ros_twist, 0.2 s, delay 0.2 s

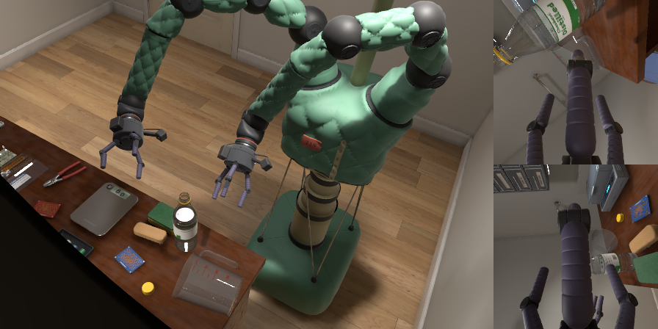R 620 -410 202, 81 59 -9, 24 -45 -86, 102. L 520 -155 145, 88 16 -45, -45 -4 -89, 74. Camera 1156 185 1034, -63 -29 -72, -49 87 8

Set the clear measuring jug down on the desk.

right_twist: {linear: {x: 0.000, y: 0.000, z: 0.000}, angular: {x: 0.00, y: 0.00, z: 0.00}}
right_gripper: {position: 0.102}
left_twist: {linear: {x: 0.063, y: 0.068, z: -0.011}, angular: {x: 0.40, y: 0.72, z: -0.54}}
left_gripper: {position: 0.064}
